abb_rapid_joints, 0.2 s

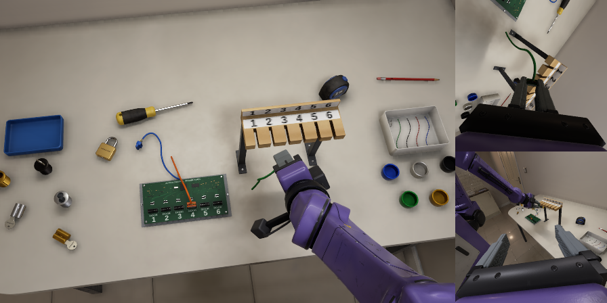R joints 153 35 37 111 51 -58 99, 426 13 433, -12 94 -31, 99 11 -4, 94. L joints 169 -7 -34 140 -17 15 -47, 419 488 257, 57 47 -68, 26 68 69, 21. Torso joints 756. Camera 107 440 989, 35 19 -92, 52 -86 2
T_ROB_R: MoveAbsJ [153.0,34.7,37.3,110.8,51.5,-58.0,99.0], vmax, fine, tool0;
T_ROB_R: g_MoveTo 94.0;
T_ROB_L: MoveAbsJ [169.1,-6.7,-34.3,139.9,-17.2,14.8,-46.7], vmax, fine, tool0;
T_ROB_L: g_MoveTo 20.6;
Set_torso [755.6];

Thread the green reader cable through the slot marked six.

T_ROB_L: MoveAbsJ [168.8,-11.0,-29.0,140.0,-4.0,18.3,-35.8], vmax, fine, tool0;
T_ROB_L: g_MoveTo 0.0;
